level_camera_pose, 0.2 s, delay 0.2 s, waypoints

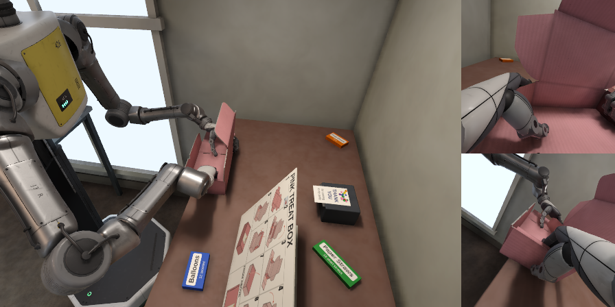R -103 743 670, 3 98 18, 18 -18 97, 9, tips 17 39 134, 24 63 135, 7 65 133, -11 75 131. L -41 745 882, 14 63 -77, -98 18 -3, 70, tips 13 -14 134, 24 -102 135, 7 -99 135, -12 -95 131. Base. Camera 1551, -1 65 76, 100 1 0
R474686417503598518518482597009t500500500i500500500m500500500r500500500 L490686471514563423402518497070t500500500i500500500m500500500r500500500 B500500500

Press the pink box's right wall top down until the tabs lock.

R474686418502600510519490598014t500499499i500504500m500504500r500504500 L489689470515563424402520497080t498511500i501502500m500501500
